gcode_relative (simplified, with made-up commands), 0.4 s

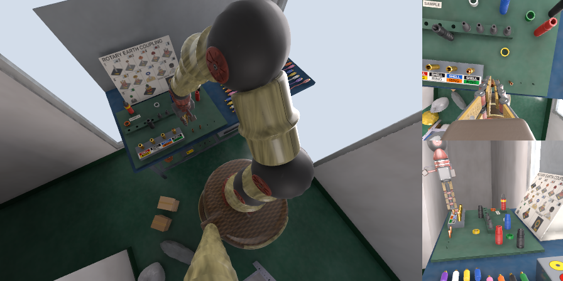R 488 62 1003, 13 1 -99, 14 -99 1, 6. Camera 29 163 1737, 36 -20 -91, -48 -88 0

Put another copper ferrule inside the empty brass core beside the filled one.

G91 G1 X8.0 Y85.1 Z15.3 A0.7 B-3.3 C12.4 S0.0
